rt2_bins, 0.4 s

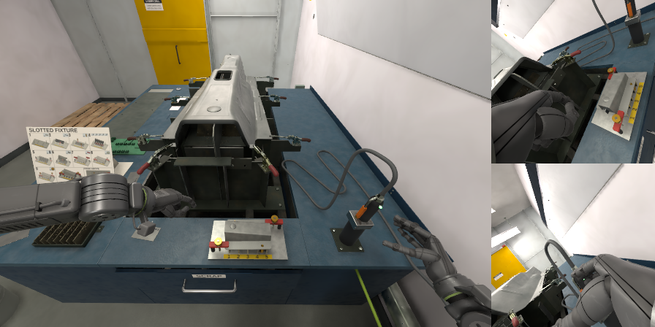R 382 -371 1048, 71 69 -14, 70 -71 10, 74, tips 12 -5 104, 18 80 107, 3 84 106, -11 84 102, -23 81 89. L 421 183 1047, 0 0 -100, -86 51 0, 0, tips 28 -66 79, 24 -92 102, 5 -34 54, -8 -32 50, -19 -31 46. Base. Head 0 40. Camera 137 -1 1475, 76 0 -65, 0 -100 0

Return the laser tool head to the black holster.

1 128 128 128 128 128 128 18 128 128 128 128 128 128 128 128 128 128 128 128 128 128 128 128 128 128 128 128 128 255 128 128 128 128 128 128 128 128 128 128 128 128 128 128 128 128 128 128 128 128
